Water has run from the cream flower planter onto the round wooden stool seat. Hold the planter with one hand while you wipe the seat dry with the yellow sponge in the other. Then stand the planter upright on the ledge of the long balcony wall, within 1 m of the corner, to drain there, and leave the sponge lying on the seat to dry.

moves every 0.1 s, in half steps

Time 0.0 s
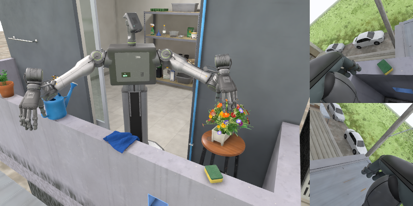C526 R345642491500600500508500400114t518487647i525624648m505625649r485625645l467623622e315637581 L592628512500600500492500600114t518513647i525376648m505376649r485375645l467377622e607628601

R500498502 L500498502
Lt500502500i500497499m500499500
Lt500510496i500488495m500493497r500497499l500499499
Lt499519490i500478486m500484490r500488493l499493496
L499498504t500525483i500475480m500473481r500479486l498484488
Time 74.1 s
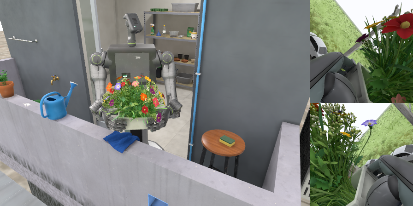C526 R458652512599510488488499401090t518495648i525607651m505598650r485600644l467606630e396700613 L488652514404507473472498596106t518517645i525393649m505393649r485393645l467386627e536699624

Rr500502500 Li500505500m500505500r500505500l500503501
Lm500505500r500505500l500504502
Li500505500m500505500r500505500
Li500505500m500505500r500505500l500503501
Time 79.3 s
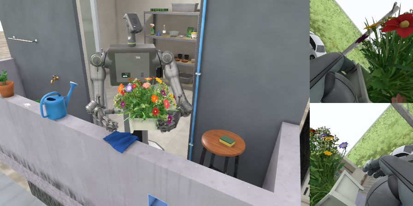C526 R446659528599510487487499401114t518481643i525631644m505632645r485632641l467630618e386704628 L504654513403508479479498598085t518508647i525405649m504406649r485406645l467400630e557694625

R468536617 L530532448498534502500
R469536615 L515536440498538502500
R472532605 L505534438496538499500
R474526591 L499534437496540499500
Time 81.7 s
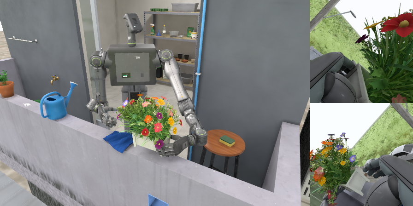C526 R439667551599510488488499401114t518481643i525631644m505632645r485632641l467630618e384706658 L506676492405508529529503596085t518509647i525406649m505406649r485406645l467400630e555669585

Li499522496r500507499l499502500
hold
hold
L500508502
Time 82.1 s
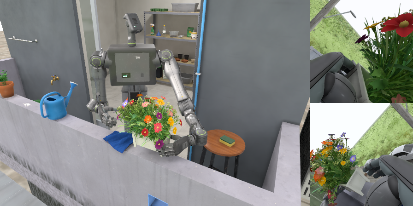C526 R439667551599510488488499401114t518481643i525631644m505632645r485632641l467630618e384706658 L506676492405508529529503596085t518509647i524406649m505406649r485406645l467401630e555669585

L500522502t500466503l498503500
L500536502
L500542502
L500538502500500498500l499504501
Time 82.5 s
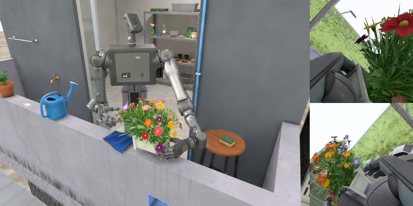C526 R439667551599510488488499401114t518481643i525631644m505632645r485632641l467630618e384706658 L506682492405507529529503596085t518509647i524406649m505406649r485406645l466401630e554669584

L500532502
L500528502
L497524504
L497516504r501507499l499502500
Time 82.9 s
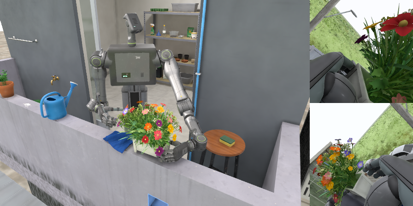C526 R439667551599510488488499401114t518481643i525631644m505632645r485632641l467630618e384706658 L506687492405508529529502596085t519509647i524406649m505406649r485406645l467402630e552667582

L497508504
hold
Lt498465502l499503500
hold
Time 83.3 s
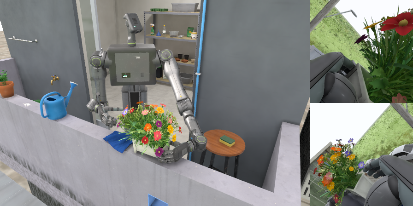C526 R439667551599510488488499401114t518481643i525631644m505632645r485632641l467630618e384706658 L506687492405509529529502596085t519509647i524406649m505406649r485407645l467402630e552667582

hold
Lt498481503i500512499m500506499r501504500l499501500
Lt500498500i500501500m500501500r500501500l500500501
Lt500501500i500499500m500499500r500499500l500499500
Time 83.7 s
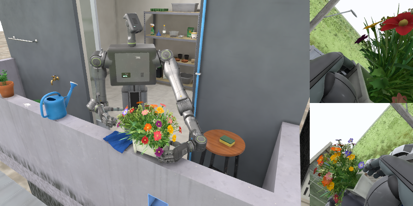C526 R439667551599510488488499401114t518481643i525631644m505632645r485632641l467630618e384706658 L506688492405509529529502596088t520510647i524405649m504406650r485406645l467402630e552667582

hold
Lt499500501i500499500m500499500r500499500l499499500
Lt499500501m500499500r500499500l499498500
Lt499502500i500496500m500495500r500495500l500499500
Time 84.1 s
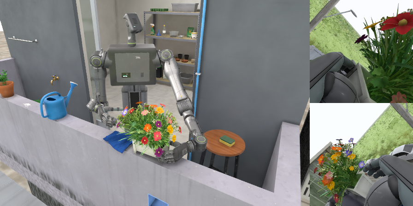C526 R439667551599510488488499401114t518481643i525631644m505632645r485632641l467630618e384706658 L506688492405508529529503596096t520516646i524401649m504403650r485403645l467399630e552667582

Lt499502499i500489500m500489499r500489499l499490499
Lt498504498i500481499m500481499r501485499l500487497
Lt498509495i501474497m500479499r500479499l499483494
Lt499510493i500488499m500482499r500480500l501489495
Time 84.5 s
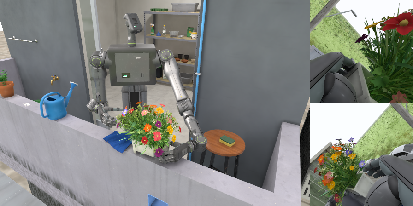C526 R439667551599510488488499401114t518481643i525631644m505632645r485632641l467630618e384706658 L506688492405508529529502596114t518522643i525377648m504381649r485383644l467384626e552667582

Lt500509493i501490497m500486497r500483498l499485491
Lt499509494i500493496m500489496r500487496l500491495
Lt499510493i500489494m500489494r500490494l499488492
Lt500510491i500489493m500490493r500491494l500491493
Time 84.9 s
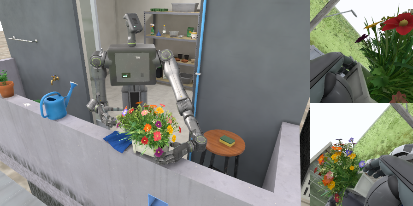C526 R439667551599510488488499401114t518481643i525631644m505632645r485632641l467630618e384706658 L506688492405508529529502596114t517535634i525367643m504367644r485366640l467371618e552667582

Lt501505493r500493495l500493495
L508496499500498500500t501500498l499494495
L527494494500494500500t501498502l499496497
L546492487500490500500t500499503
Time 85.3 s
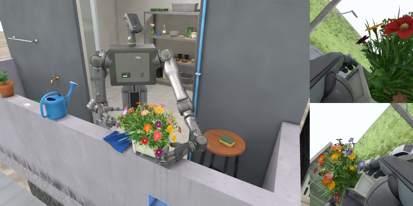C526 R439667551599510488488499401114t518481643i525631644m505632645r485632641l467630618e384706658 L508688491404508528528502596114t518537631i525362639m504361640r485361636l467365614e553667582

L563492481500486500500t500499503
L572492478500482500500t499499502
L576492477500482500500t500497502
L581492488500480500500
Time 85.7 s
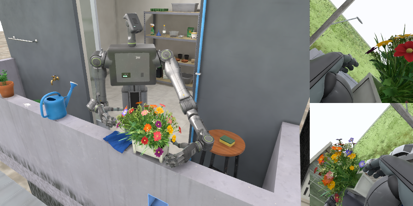C526 R439667551599510488488499401114t518481643i525631644m505632645r485632641l467630618e384706658 L520687487402508519519502598114t518535634i525362639m504361640r485361636l467364613e557664581

L584490508500478500500t500496502
L588492533500476500500t500497502
L593490556500472500500t500496502
L595490571500472502500t500498501
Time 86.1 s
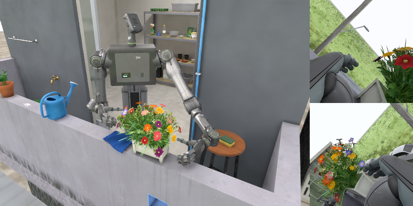C526 R439667551599510488488499401114t518481643i525631644m505632645r485632641l467630618e384706658 L534686491401509506506502600114t518530637i525362639m504361640r485361636l467364613e566669591

L595490581500470502500t500497501
L593490583500472502500t500498501
L584492575500474502500
L568494561500480502500
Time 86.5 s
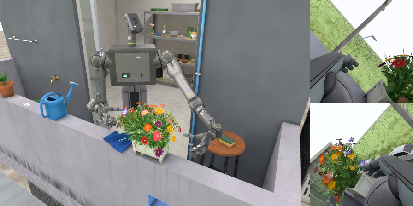C526 R440667551599510488488499401114t518481643i525631644m505632645r485632641l467630618e384706658 L548685502401509490491502600114t518527638i525362639m504361640r485361636l467364613e578677613

L543496539500486502500
hold
hold
hold
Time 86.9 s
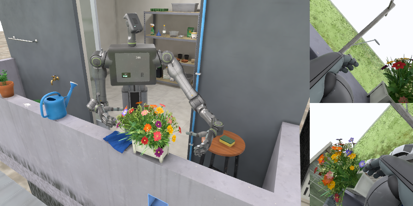C526 R440667551599510488488499401114t518481643i525631644m505632645r485632641l467630618e384706658 L553685505401508486486502599114t517527638i525362639m504361640r485361636l467364613e582679620

hold
hold
hold
hold
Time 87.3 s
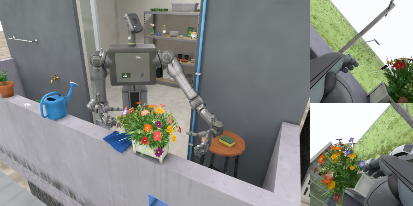C526 R440667551599510488488499401114t518481643i525631644m505632645r485632641l467630618e384706658 L553685505401508486486502599114t517527638i525362639m504361640r485361636l467364613e582679620

hold
hold
hold
hold
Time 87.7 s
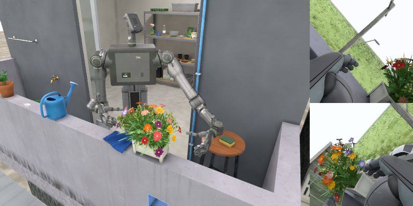C526 R440667551599510488488499401114t518481643i525631644m505632645r485632641l467630618e384706658 L553685505401508486486502599114t517527638i525362639m504361640r485361636l467364613e582679620

hold
hold
hold
hold
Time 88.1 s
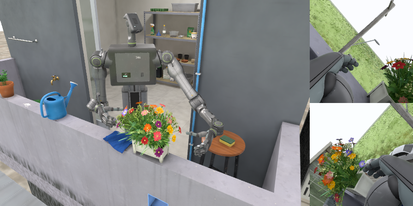C526 R440667551599510488488499401114t518481643i525631644m505632645r485632641l467630618e384706658 L553685505401508486486502599114t517527638i525362639m504361640r485361636l467364613e582679620

hold
hold
hold
hold
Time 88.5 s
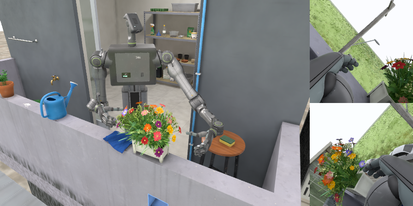C526 R440667551599510488488499401114t518481643i525631644m505632645r485632641l467630618e384706658 L553685505401508486486502599114t517527638i525362639m504361640r485361636l467364613e582679620

done
